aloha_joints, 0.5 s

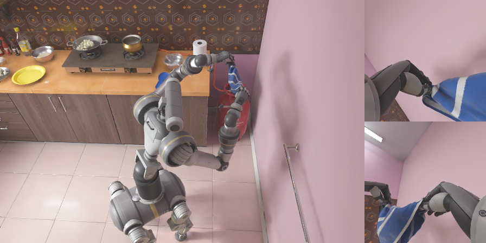R joints 69 7 -4 130 33 -51 39, 645 -80 442, 61 79 -6, 45 -28 85, 0, tips 14 38 105, 19 45 106, 3 38 105, -10 38 103, -23 40 92. L joints 117 34 -44 109 -142 78 -136, 712 87 487, 72 -20 -67, -65 18 -74, 0, tips 12 -32 105, 18 -41 105, 3 -40 106, -11 -40 103, -24 -42 92. Torso joints 153. Camera -199 -991 1421, 32 62 -71, 87 -49 -4
[2.046, 0.590, -0.763, 1.908, -2.473, 1.355, -2.375, 0.00, 0.012, -0.032, 0.105, 0.018, -0.041, 0.105, 0.003, -0.040, 0.106, -0.011, -0.040, 0.103, -0.024, -0.042, 0.092, 1.202, 0.129, -0.063, 2.269, 0.570, -0.896, 0.676, 0.00, 0.014, 0.038, 0.105, 0.019, 0.045, 0.106, 0.003, 0.038, 0.105, -0.010, 0.038, 0.103, -0.023, 0.040, 0.092, 0.153]

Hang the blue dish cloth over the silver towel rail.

[2.045, 0.590, -0.763, 1.908, -2.473, 1.354, -2.376, 0.51, 0.012, -0.012, 0.104, 0.017, -0.066, 0.104, 0.004, -0.067, 0.105, -0.011, -0.065, 0.102, -0.023, -0.068, 0.092, 1.202, 0.130, -0.063, 2.269, 0.570, -0.896, 0.675, 0.00, 0.019, 0.078, 0.079, 0.015, 0.020, 0.093, 0.005, 0.026, 0.098, -0.010, 0.038, 0.103, -0.023, 0.040, 0.092, 0.153]
